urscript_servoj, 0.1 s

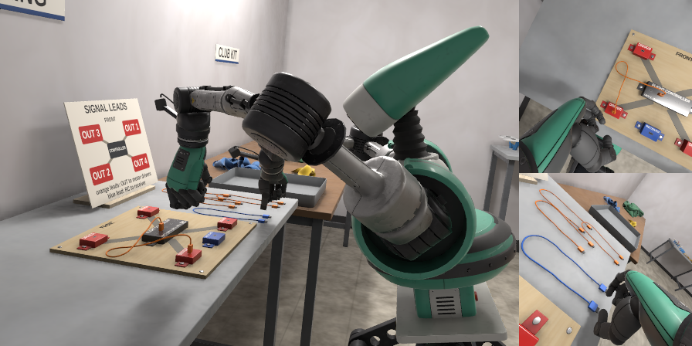R joints 124 68 -106 124 -110 114 -50, 454 -337 40, 0 -1 -100, 14 -99 1, 14, tips 18 26 106, 17 68 108, 7 43 74, -10 40 66, -21 39 59. L joints 148 38 -119 98 128 -77 113, 504 66 152, -23 -68 -69, -39 -59 71, 11, tips 17 -28 106, 18 -66 108, 6 -43 74, -10 -40 66, -21 -39 60. Torso joints 156. Base. Camera 122 1085 419, 24 -95 -19, -96 -26 8
servoj([2.1678, 1.1948, -1.8559, 2.1574, -1.9206, 1.9935, -0.8641]) # right
rq_move(217) # right
set_thumb([0.018, 0.026, 0.106]) # right
set_index([0.017, 0.068, 0.108]) # right
set_middle([0.007, 0.043, 0.074]) # right
set_ring([-0.010, 0.040, 0.066]) # right
set_little([-0.021, 0.039, 0.059]) # right
servoj([2.5756, 0.6639, -2.0781, 1.7125, 2.2311, -1.3362, 1.9766]) # left
rq_move(225) # left
set_thumb([0.017, -0.028, 0.106]) # left
set_index([0.018, -0.066, 0.108]) # left
set_middle([0.006, -0.043, 0.074]) # left
set_ring([-0.010, -0.040, 0.066]) # left
set_little([-0.021, -0.039, 0.060]) # left
set_torso([0.156])
set_base([0.000, 0.000, 0.0000])

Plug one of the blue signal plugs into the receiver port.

servoj([2.1376, 1.2231, -1.8808, 2.1961, -1.9977, 1.9235, -0.9162]) # right
set_index([0.017, 0.068, 0.107]) # right
set_middle([0.006, -0.043, 0.075]) # left
set_ring([-0.010, -0.040, 0.067]) # left
set_base([0.000, 0.000, 0.0002])
